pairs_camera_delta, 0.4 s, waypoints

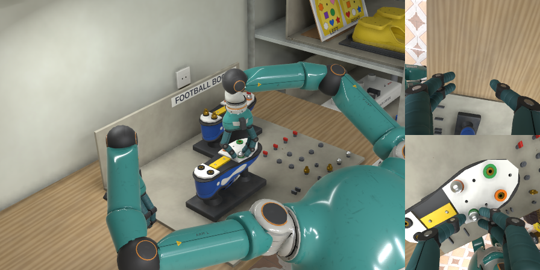R 112 50 1705, 9 85 52, 93 -26 26, 21, tips 0 -20 145, 12 20 147, -12 17 146. L -172 214 1441, 6 86 51, -81 -25 52, 62, tips 0 40 145, 12 -39 146, -12 -39 147. Base. Camera 1076, -5 -86 -50

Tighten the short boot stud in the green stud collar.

R: position x=+2 y=-1 z=-1 rotation rx=-2.6 ry=-38.4 rz=-22.8 grip=-1 thumb thumb_x=+0 thumb_y=+1 thumb_z=+0 index index_x=+0 index_y=-1 index_z=+0 middle middle_x=+0 middle_y=+1 middle_z=+0 | L: position x=+0 y=+0 z=+0 grip=+1 thumb thumb_x=+0 thumb_y=+0 thumb_z=+0 index index_x=+0 index_y=+0 index_z=+0 middle middle_x=+0 middle_y=+0 middle_z=+0 | base forward=+0 left=+0 turn_left=+0.0
